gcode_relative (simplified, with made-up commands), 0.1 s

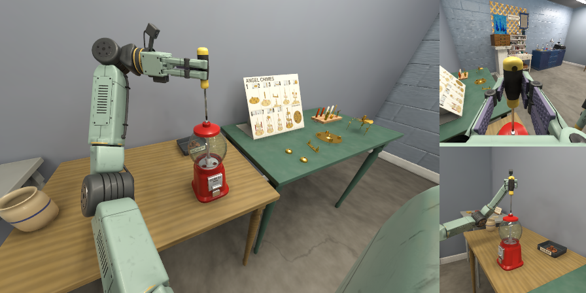R 641 -260 478, -60 -79 -10, -80 60 -1, 31. Base. Camera 231 -49 521, 70 -46 -55, -55 -83 0

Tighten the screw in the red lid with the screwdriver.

G91 G1 X-0.4 Y0.2 Z0.6 A0.1 B-0.1 C4.1 S18.8
